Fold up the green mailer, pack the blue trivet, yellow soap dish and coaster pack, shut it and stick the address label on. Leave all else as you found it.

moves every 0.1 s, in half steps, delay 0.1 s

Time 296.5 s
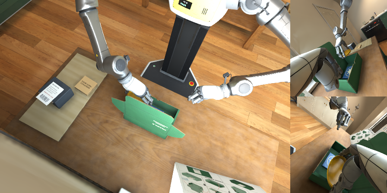C563 R516715356502600500589498454104t508487632i525614634m507614635r489609632e458615427 L574707353451587493586550512000t522453587i519449634m507453581r489457571e702656379

R591512454497498497500t495518503m501492501
R561542467t495518503
R529574480t495518503
R505590489t495518503
R497590495t495518503
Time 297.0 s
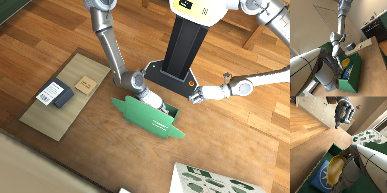C563 R531729347504600499589496456104t508487632i525614634m507614635r489609632e469629416 L574707353451587493586550512000t522453587i519449634m507453581r489457571e702656379

R496570501t495518503
R497546503t495518503
R499520504t494518503m502492501
Rt494518503
R497500503t494518503r501498500
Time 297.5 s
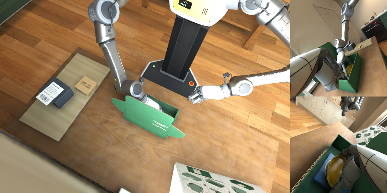C563 R531740346504600499589496455104t508487632i525614634m507614635r489609632e471639416 L574707353451587493586550512000t522453587i519449634m507453581r489457571e702656379

Rt494518503
Rt496513503i499493502m501494501
Rt498504501i499498501m500498500r500499500
Rt500500501i500501500m500501500r499500500
Rt500501500r500501500
Rt500501500i500501499m500501499r500502500
Rt500501501m500501499
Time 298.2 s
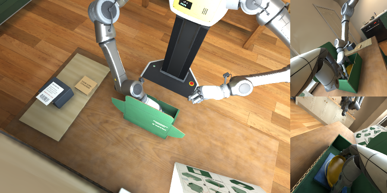C563 R530740346503600499589496455104t508483630i526615634m507615635r489610632e471639416 L574707353451587493586550512000t522453587i519449634m507453581r489457571e702656379

R500492502t500499500i500507496m500503497r500503499
R500454502t500496497i500511493m500507495r500508497
R500410502t499493494i499513491m500510493r500511495
R495388505t500496496i500508494m500506496r500509495
R487396509t500502500i500499500m500500501r500503498
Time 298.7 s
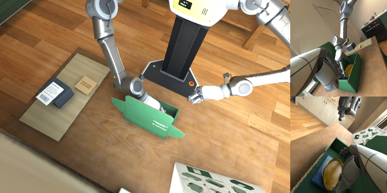C563 R530728346503600498589496455104t507479627i525624628m507624628r489619628e468626417 L574707353451587493586550512000t522453587i519449634m507453581r489457571e702656379

R459428525i500495503r500501499
R428462542502502500500i500498501m500499501r500499501
R409484554t500502502i500497502m500497502
R402492557501502502500t500502501i500499500m500498500r500498502
R400494558t500508502i500496502m500497501
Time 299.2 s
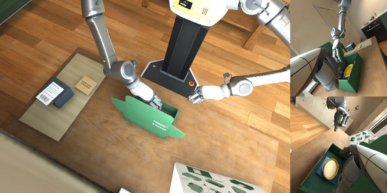C563 R515715355503600498589497454104t508482629i525622629m507622630r489621627e455615430 L574707353451587493586550512000t522453587i519449634m507453581r489457571e702656379

R402492559t500503501i500498501m500497501r500497501
R402494559504500501500t500501501i500497502m500497502
R402494559503502503500t500500501i500497502m500496503r500497501
R400494558i500497502
R399494560501502502500t500503501i500499500m500499500r500498501
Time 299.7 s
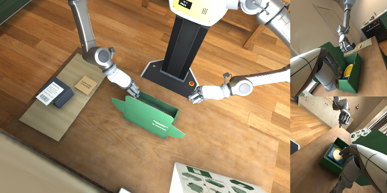C563 R489713370501600499588499453104t508486630i525617632m507617633r489617629e443612449 L574707353451587493586550512000t522453587i519449634m507453581r489457571e702656379

R400494556502502500500t500499500i500500501m500499501r499500500
R399496552502502500500t500500501i500501500m499500500r500499501
R397498545500504500500t500505501i500497501m500498501r500500501
R394498538500506498500t500501500i500497501m500499500
R394508532500508498500t500501500
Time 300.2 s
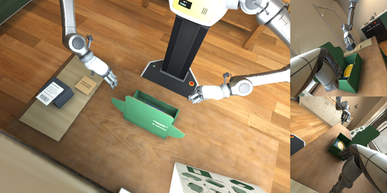C563 R461712383501600499587498451104t509489632i525615633m506615634r489616630e436614465 L574707353451587493586550512000t522453587i519449634m507453581r489457571e702656379

R399522525499506498500t500498500
R419550522499506498500t500499500
R443566515
R471550509
hold
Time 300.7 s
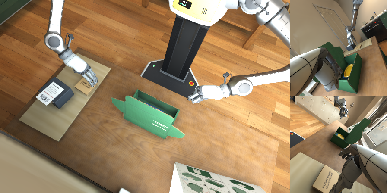C563 R440723389504600498584496447104t509488632i525615634m507615634r489616630e434625468 L574707353451587493586550512000t522453587i519449634m507453581r489457571e702656379

hold
hold
hold
hold
R500534500e505522481
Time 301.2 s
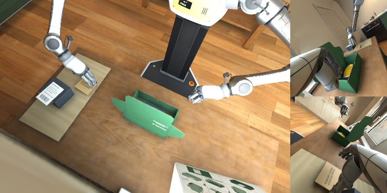C563 R440724389503600498584496446104t509488632i525615634m507615634r489616630e434625468 L574707353451587493586550512000t522453587i519449634m507453581r489457571e702656379

R500564498
R502570500500498500500
R502556500
R501546502
R501538502
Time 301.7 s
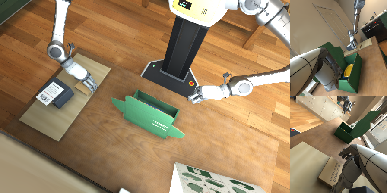C563 R440738388504600498585496447104t509488632i525615634m507615634r489616630e436636463 L574707353451587493586550512000t522453587i519449634m507453581r489457571e702656379

R501522502
hold
hold
Rt500501501i500499501m500499501r500497501
Rt501505502i500496502m500496501r500493501
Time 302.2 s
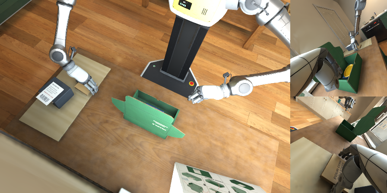C563 R440742388503600498585497447104t508487632i525615634m507615634r489615631e436638462 L574707353451587493586550512000t522453587i519449634m507453581r489457571e702656379

Rt501508502i500492502m500492501r500490501
Rt502511502i500489501m500490501r500489500
Ri500489500m500490501r500489500
Ri500490499m500490500r500489500
Rt502510501i500491500m500499500r500495500
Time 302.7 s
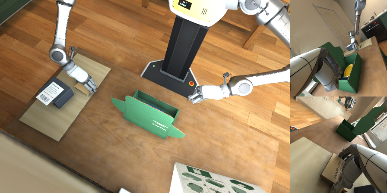C563 R439742388502600498585497447095t509491633i525600635m507606635r489599631e436638462 L574707353451587493586550512000t522453587i519449634m507453581r489457571e702656379

Rt502513501i500495500r500495500
Rt501510501i500499500r500499500
Rt500509502i500495500m500496500
Rt500515502i499490500m500493500r500498500
Rt500521502i499487500m500491500r500497500
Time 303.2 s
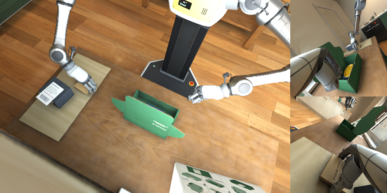C563 R439742388502600499585497447091t509493633i525596635m507606635r489596631e436638462 L574707353451587493586550512000t522453587i519449634m507453581r489457571e702656379

Rt501522502i499489500m500493500
Rt501523502m500493500r500497500
Rt501523502
Rt500522502
Rt500522502
R501500502t500522502
R501486502t500522502
R501466502t500522502
R500436502t500519502i500487500m500498500
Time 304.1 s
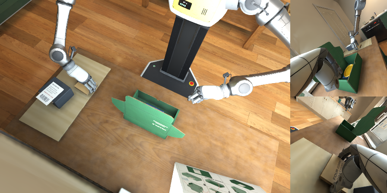C563 R440739388503600499585497447085t510496634i525597635m507599635r489597631e436636463 L574707353451587493586550512000t522453587i519449634m507453581r489457571e702656379

R501412502t499518501
R501400502t499518501
R501404502t499518501
R501438502t499518501
Rt499518502i499487500
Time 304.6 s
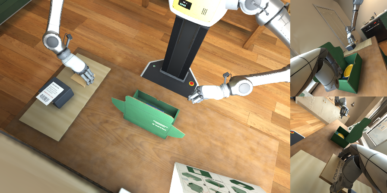C563 R440717389503600498585497447085t510496633i525596635m507599635r489597631e434621469 L574707353451587493586550512000t522453587i519449634m507453581r489457571e702656379

Rt499518502
R500500500t499518502
R508494500t499518501
R539476493500498500500t499518501e505478487
R571460486501496502500t499518501
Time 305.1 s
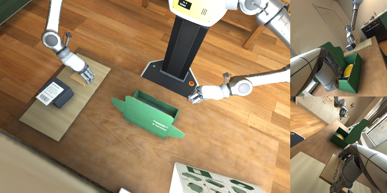C563 R441717388503600498585496447085t510496634i525597635m507599635r489597631e434621469 L574707353451587493586550512000t522453587i519449634m507453581r489457571e702656379

R598466478501494504500t499518501
R611486475501494504500t499518501
R612498469501494502500t499518501
R607500464502496500500t499518501
R604502459500496498500t498518502
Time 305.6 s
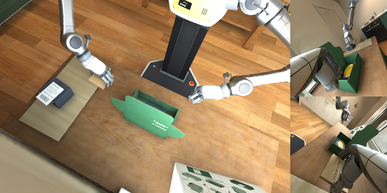C563 R470712380500600500588500452085t510496633i525597635m507599635r489597631e439612459 L574707353451587493586550512000t522453587i519449634m507453581r489457571e702656379

R604502453t498518502
R601502448t498518501
R601502446497498497500t498518501
R601504448t498518501
R600504450t498518501
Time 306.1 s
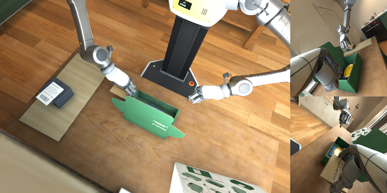C563 R497714366502600500589499454085t510496633i525597635m507599635r489597631e447614441 L574707353451587493586550512000t522453587i519449634m507453581r489457571e702656379

R601504448499498498500t498518501
R601504448t498518501
R599504448497498497500t498518501
R595506449t498518501
R576528459t498518501
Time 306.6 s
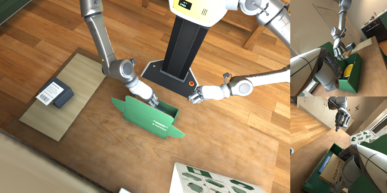C563 R521715353503600500589497455085t510496633i525597635m507599635r489597631e459616426 L574707353451587493586550512000t522453587i519449634m507453581r489457571e702656379

R551550469t498518501
R523574483t498518501
R502582492t498518501
R496570499t498518501
R498546501t498518501
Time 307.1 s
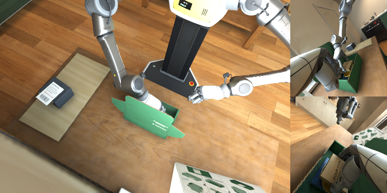C563 R531733346503600499589497455085t510496633i525597635m507599635r489597631e469633416 L574707353451587493586550512000t522453587i519449634m507453581r489457571e702656379

R497522503498500500500t498518501
Rt497518501
R499500504t497518501
Rt497518501
Rt497518501
Rt498513501i499490500r500497500
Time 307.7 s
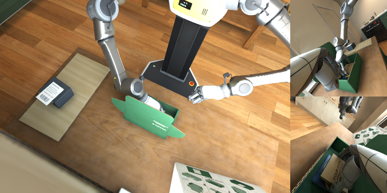C563 R530736346503600499589497455086t510496633i525597635m507599635r489597631e470636416 L574707353451587493586550512000t522453587i519449634m507453581r489457571e702656379

Rt499504501i500497500r500499500
Rt500499500i500501500r500501500
Rm500501500
Ri500501500m500502500r500501500
Rt500499500i500501500r500501500
Rt500498500i500503500m500504500r500503500
Rt499494500i500508500m500510500r500509500
Rt499494499i499508501m500513500r500511500
Ri499507500m500513499
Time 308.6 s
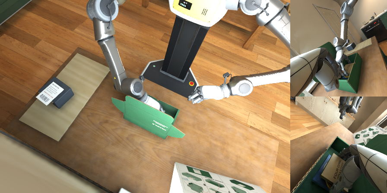C563 R530736347504600499589496455102t509489632i525607635m507607636r489607631e469636416 L574707353451587493586550512000t522453587i519449634m507453581r489457571e702656379

Rt500501500i500503500m500508499
Rt500503501
R500490502t501504502
R500454502m500499500
R499414504m500496501
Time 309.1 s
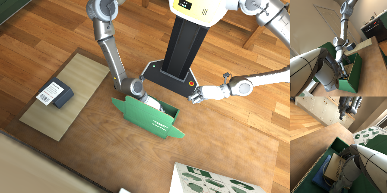C563 R531733346504600499589496455104t509491633i525610635m507615635r489610631e469633417 L574707353451587493586550512000t522453587i519449634m507453581r489457571e702656379

R497396505498504500500m500495500
R498404510499510498500t500499500i500501500m500498501r499502500
R496426516497520495500
R494446523497530495500i500501500m500501500
R493456527496536493500i500501500r500501500
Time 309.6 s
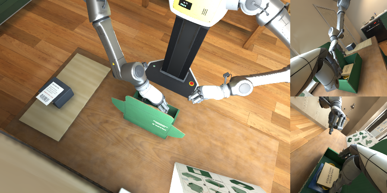C563 R530712348505600496584494446104t509491633i525611635m507612636r488612631e465617420 L574707353451587493586550512000t522453587i519449634m507453581r489457571e702656379

R493456527494536492500t500499500i500502500m500501500r500501500
R494460523492534492500
R495464519489534493500
R496470516489536495500
R498472510487534495500
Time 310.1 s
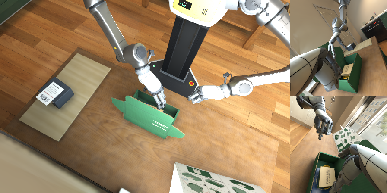C563 R529702354509599486561484422104t509490633i525611635m507613636r488613631e457609430 L574707353451587493586550512000t522453587i519449634m507453581r489457571e702656379

R499476506485532494500
R497478503482534496500
R498478501482534498500
R500478502482534496500
R500480502482532496500
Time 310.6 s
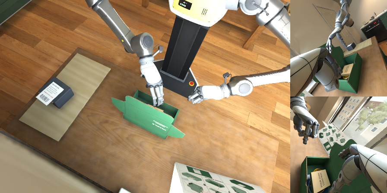C563 R528695353505595469530468410104t509490633i525611635m507613636r488613631e453611433 L574707353451587493586550512000t522453587i519449634m507453581r489457571e702656379

R500480502482532498500
R500480502482534498500e513516479
R500480500482534496500
R500480500482534498500
R502480500482532498500
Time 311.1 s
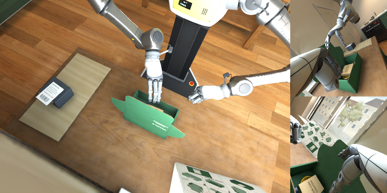C563 R527690352498589455503455411104t509490633i525611635m507613636r488613631e455615430 L574707353451587493586550512000t522453587i519449634m507453581r489457571e702656379

R502480500482534498500e529528466
R500482500484532498500e531524466
R502488500490520500500e522516477
Re509508490
hold
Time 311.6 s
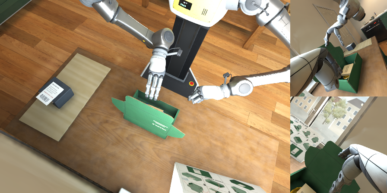C563 R527686352488583446481445419104t509490633i525611635m507613636r488613631e461621423 L574707353451587493586550512000t522453587i519449634m507453581r489457571e702656379

hold
hold
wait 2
R499500504
R497500503
hold
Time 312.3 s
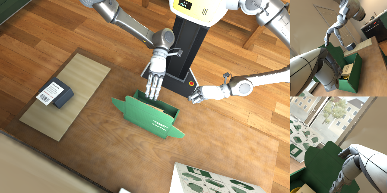C563 R527686352487583446482445419104t509490633i525611635m507613636r488613631e461622423 L574707353451587493586550512000t522453587i519449634m507453581r489457571e702656379

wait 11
Lt500499502i499496501
Lt498501519i499481505m500499512r500501506
Lt493519541i499463505m499490533r499498528
Lt489543544i504452502m499460550r498477552
Lt489554527i505461498m500444542r497438553
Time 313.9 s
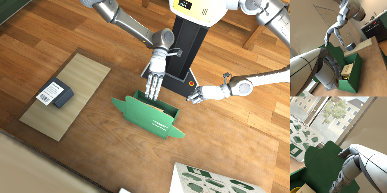C563 R527686352487583446482445419104t509490633i525611635m507613636r488613631e461622423 L574707353451587493586550512000t520454607i518432638m506453595r489459580e702656379

Lt493539507i505475496m501452520r499438532
Lt497519499i504486497m501473503r502458508
Lt499507498m501485499r502480498
Li501496499m500491500
hold
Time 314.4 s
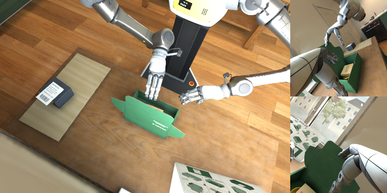C563 R527686352487583446482445419104t509490633i525611635m507613636r488613631e461622423 L574707353451587493586550512101t509508634i525389635m506392635r489392632e702656379

R498492500500502498500i499500500r500498500 L497500497499504498500t500499500i500502500m500501500r500501500
R498480493502506499500t500509502i499497501m500497500 L491504487498510491500i500503501
R497472487505508497500t500501500i500501500m500499500e510472494 L488506481497514487500t501496501i500502500m500503500r500503500
R495472485507508498500t500503500i500498500m500496500r500497500 L489506477495514486500i500501499m500504500r500504500
R497470487507508498500t500502500m500496500r500495500 L489504477495516486500t501495500i500500499m500505500r500504500
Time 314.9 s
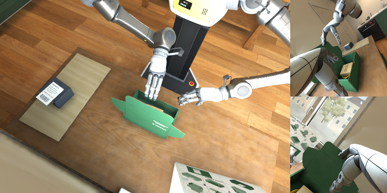C563 R526682349487585449477447418099t509494634i524609636m507611636r488611631e463617422 L572709350456590495590544505099t509507634i525393636m507390635r489390632e696646370

R497468489507508498500t501504500m500496500r500495500 L489504477497516485500i500498499m500504500r500504500
R497468489507508498500t501504500i501499499m500496500r500495500 L489504479497516485500t501496500i500500498m500505500r500504500
R495470486507508498500t501503500i501498498m500495500r500496500 L489506479497514485500t500496501i500497499m500502500r500504500
R495470486506508499500t501504500i501503499r500495500 L489506479495514485500t500484501i500502500m500505500r500503500
R497472487504508499500t501504500i500510497m500495500r500496500e509472496 L487506478495516485500t501497500i501496499m500502500
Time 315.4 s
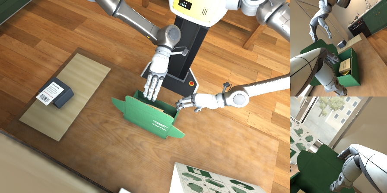C563 R526675345485588456470453417087t510499634i525601637m507604635r488603631e464611422 L570711343467594497594533491088t510500634i524395636m506396635r489396632e682629358

R497470487505508497500t501504500m500495500r500495500 L487506478495516486500t500499499i500501499m500505500r500504500
R495470486507508498500t501504500m500495500r500496500 L487506478497516487500t500503499i500503499m500504500r500504500
R495472486507508498500t501504500m500495500r500495500 L489508479497516485500t500497500i500508499m500505500r500504500
R495472486505508497500t501504500m500495500 L489506479495516485500t500498500i500507500m500501500r500504500
R493476486504508499500t501504500m500495500r500495500 L487506478495514485500t501485500i500505501m500504500r500504500
